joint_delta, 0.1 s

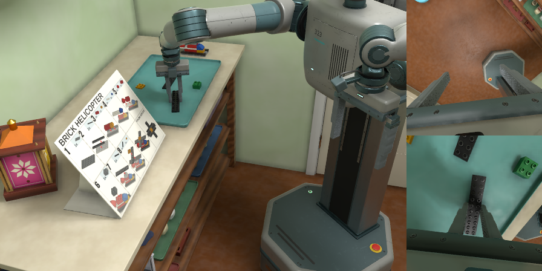R joints 101 -6 119 116 92 61 10, 439 -509 819, 0 0 -100, -88 47 0, 31. L joints -6 127 20 132 125 -74 46, 381 358 1106, 0 0 -100, 0 -100 0, 128. Torso joints 662. Base. Camera 1078 884 1757, -38 -71 -60, -86 51 -5

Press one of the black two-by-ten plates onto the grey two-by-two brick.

R506498494501488504506469 B500500500
